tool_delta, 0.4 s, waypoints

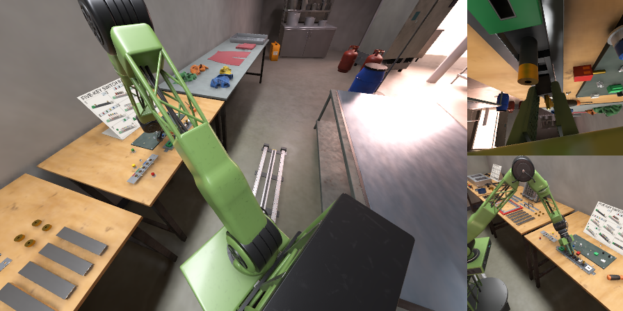R -364 644 809, 28 74 61, -95 12 29, 21. Base. Camera 676, 0 74 68, 100 0 0

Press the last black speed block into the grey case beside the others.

R504499503493486509491 B500499500
